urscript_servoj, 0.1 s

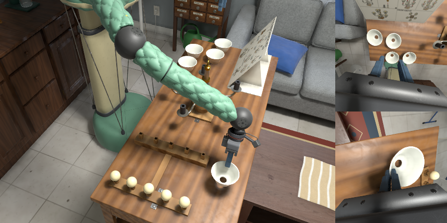R joints 76 33 -109 49 -106 66 16, 992 -502 87, 7 -38 -92, 17 -91 38, 4. L joints 89 59 -99 129 -97 83 -110, 592 236 352, 0 0 -100, 0 -100 0, 38. Torso joints 889. Camera 1131 -1228 1101, -36 60 -72, 85 52 1
servoj([1.3300, 0.5773, -1.8984, 0.8527, -1.8524, 1.1561, 0.2813]) # right
rq_move(245) # right
servoj([1.5614, 1.0379, -1.7214, 2.2597, -1.6843, 1.4476, -1.9126]) # left
rq_move(166) # left
set_torso([0.889])

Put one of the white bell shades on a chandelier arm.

servoj([1.3841, 0.6142, -1.9123, 1.0029, -1.8708, 1.2173, 0.3737]) # right
rq_move(255) # right
servoj([1.5623, 1.0379, -1.7209, 2.2595, -1.6830, 1.4484, -1.9130]) # left
